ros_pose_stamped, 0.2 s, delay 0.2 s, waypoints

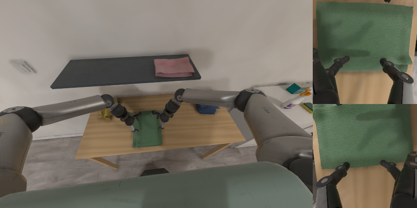R 494 -63 59, 2 36 -93, 100 -1 2, 74, tips 0 -46 145, 23 100 132, 0 45 146, -23 103 129. L 493 94 60, 1 -37 -93, -100 2 -1, 74, tips 0 46 145, 23 -103 129, 0 -45 147, -23 -102 129. Base. Head -6 52. Camera 131 -8 765, 61 -6 -79, -10 -99 0
right_pose: {position: {x: 0.4942, y: -0.0635, z: 0.0591}, orientation: {x: -0.696, y: -0.694, z: -0.137, w: 0.125}}
right_gripper: {position: 0.0736}
right_thumb: {thumb_x: 0.0000, thumb_y: -0.0464, thumb_z: 0.1449}
right_index: {index_x: 0.0230, index_y: 0.0996, index_z: 0.1318}
right_middle: {middle_x: 0.0000, middle_y: 0.0450, middle_z: 0.1464}
right_ring: {ring_x: -0.0230, ring_y: 0.1025, ring_z: 0.1292}
left_pose: {position: {x: 0.4928, y: 0.0945, z: 0.0601}, orientation: {x: 0.688, y: -0.701, z: 0.135, w: 0.128}}
left_gripper: {position: 0.0736}
left_thumb: {thumb_x: 0.0000, thumb_y: 0.0464, thumb_z: 0.1450}
left_index: {index_x: 0.0230, index_y: -0.1027, index_z: 0.1290}
left_middle: {middle_x: 0.0000, middle_y: -0.0449, middle_z: 0.1466}
left_ring: {ring_x: -0.0230, ring_y: -0.1025, ring_z: 0.1293}
base: {forward: 0.0000, left: 0.0000, turn_left: 0.000}
head: {pan: -0.105, tilt: 0.908}

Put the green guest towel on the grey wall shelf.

right_pose: {position: {x: 0.4956, y: -0.0629, z: 0.0577}, orientation: {x: -0.696, y: -0.694, z: -0.138, w: 0.125}}
right_gripper: {position: 0.0742}
right_thumb: {thumb_x: 0.0000, thumb_y: -0.0462, thumb_z: 0.1449}
right_index: {index_x: 0.0230, index_y: 0.1029, index_z: 0.1286}
right_middle: {middle_x: 0.0000, middle_y: 0.0447, middle_z: 0.1464}
right_ring: {ring_x: -0.0230, ring_y: 0.1016, ring_z: 0.1300}
left_pose: {position: {x: 0.4926, y: 0.0935, z: 0.0590}, orientation: {x: 0.689, y: -0.700, z: 0.136, w: 0.129}}
left_gripper: {position: 0.0741}
left_thumb: {thumb_x: 0.0000, thumb_y: 0.0463, thumb_z: 0.1450}
left_index: {index_x: 0.0230, index_y: -0.1023, index_z: 0.1295}
left_middle: {middle_x: 0.0000, middle_y: -0.0447, middle_z: 0.1466}
left_ring: {ring_x: -0.0230, ring_y: -0.1029, ring_z: 0.1293}
base: {forward: 0.0001, left: 0.0000, turn_left: 0.000}
head: {pan: -0.103, tilt: 0.906}
